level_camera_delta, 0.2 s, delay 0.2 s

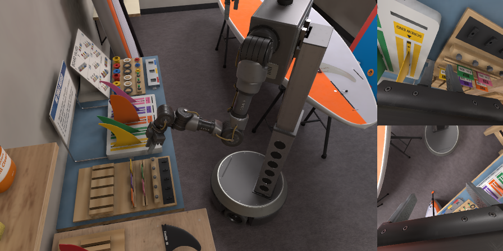R 200 598 1317, 0 100 0, -46 0 -89, 110. L -202 1029 823, -42 89 -15, 35 1 -94, 26. Base. Camera 1105, -1 73 68, 100 1 0

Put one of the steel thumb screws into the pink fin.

R500500500 L526518466504489489500 B500500500
